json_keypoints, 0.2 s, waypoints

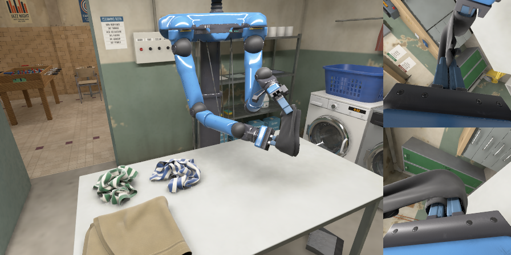R 683 104 1049, 81 59 -1, 32 -45 -83, 8. L 621 134 1167, 84 12 -53, -47 65 -60, 7. Base. Camera 1395 -415 1476, -91 16 -39, 19 98 -3
{"right": {"points": [585.8, 33.7, 1049.9, 678.3, 110.7, 1060.7, 687.3, 98.0, 1037.2]}, "left": {"points": [520.0, 119.3, 1230.5, 614.3, 142.7, 1158.8, 627.1, 125.2, 1175.0]}, "base": [0.0, 0.0, 0.000]}

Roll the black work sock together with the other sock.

{"right": {"points": [586.9, 32.6, 1047.1, 680.6, 107.6, 1057.9, 685.9, 100.8, 1039.3]}, "left": {"points": [515.2, 124.1, 1218.2, 612.9, 144.7, 1150.5, 624.1, 129.1, 1166.6]}, "base": [0.0, 0.1, 0.000]}
